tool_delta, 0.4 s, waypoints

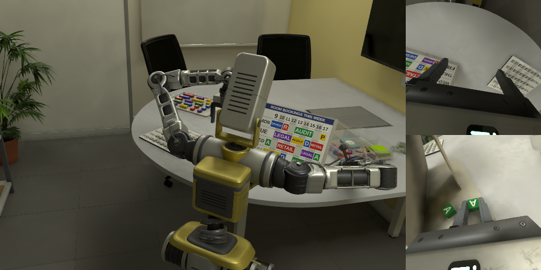R 567 871 1488, -59 45 67, 75 0 66, 23. L 122 655 1469, 0 100 0, -89 0 46, 110. Base. Camera 896, 2 44 90, 100 -4 0

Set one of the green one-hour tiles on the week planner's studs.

R501475391509500495477 L500500500 B500500500
